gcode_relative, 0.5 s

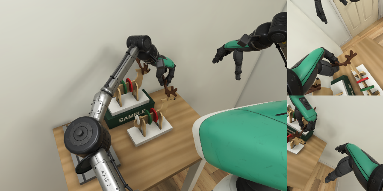R 453 -267 318, 0 0 -100, 100 0 0, 96, tips 15 -12 123, 21 106 124, 4 106 125, -13 107 122, -28 104 102. L 561 -71 236, 1 -2 -100, -7 100 -2, 2, tips 15 -38 124, 24 -55 126, 6 -55 125, -10 -42 57, -22 -41 52. Base. Camera 51 272 730, 65 -32 -68, -43 -90 2

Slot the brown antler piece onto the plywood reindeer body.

T2 G91 G1 X-4.4 Y0.3 Z-9.1 A-1.2 B-0.2 C0.8 S0.0
